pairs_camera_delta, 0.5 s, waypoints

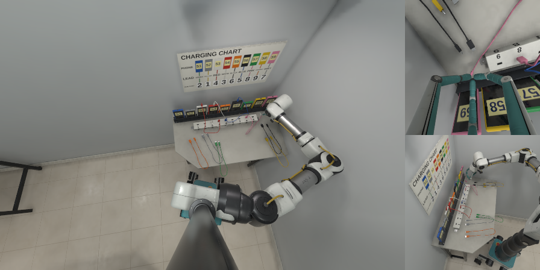R 473 -161 1130, 9 6 99, -76 -65 10, 7, tips 0 -10 198, 9 5 197, -8 5 197. Base. Camera 1080, -1 -36 -93

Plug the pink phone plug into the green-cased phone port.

position x=+7 y=-14 z=+41 rotation rx=+14.4 ry=+7.1 rz=+9.1 grip=+7 thumb thumb_x=+0 thumb_y=-4 thumb_z=+1 index index_x=+3 index_y=+2 index_z=+2 middle middle_x=-3 middle_y=+2 middle_z=+2 | base forward=+0 left=+0 turn_left=+0.0
